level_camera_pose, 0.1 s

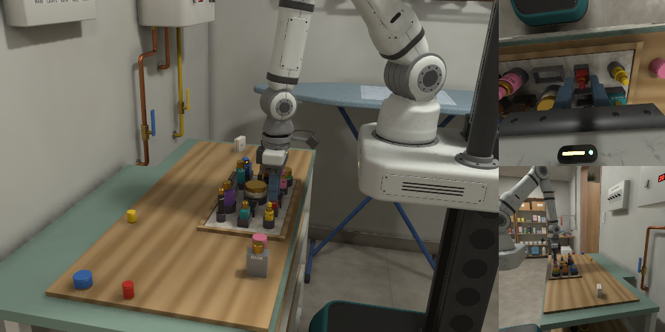R 72 466 1005, 0 100 0, -21 0 -98, 27. Base. Camera 544, 1 37 93, 100 -2 0
R518616501500600500479500402027 B500500500

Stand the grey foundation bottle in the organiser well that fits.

R517607499
